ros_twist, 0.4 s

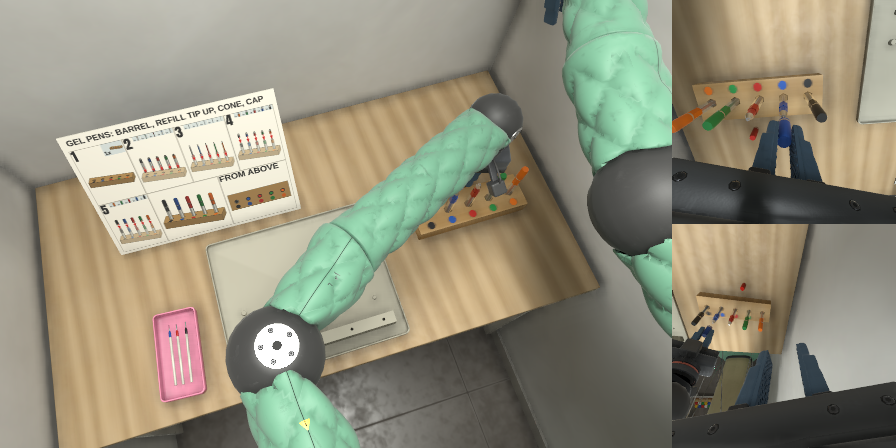R 993 -385 414, -30 -8 -95, 28 -96 0, 30. L 849 -184 185, 0 0 -100, 39 92 0, 14. Base. Camera 534 220 1068, 34 -14 -93, -38 -92 0

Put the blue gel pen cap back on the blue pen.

right_twist: {linear: {x: 0.001, y: 0.000, z: -0.001}, angular: {x: 0.00, y: 0.00, z: 0.00}}
right_gripper: {position: 0.030}
left_twist: {linear: {x: 0.002, y: -0.003, z: -0.087}, angular: {x: 0.00, y: 0.00, z: 0.00}}
left_gripper: {position: 0.000}
cmd_vel: {linear: {x: 0.000, y: 0.000}, angular: {z: 0.000}}
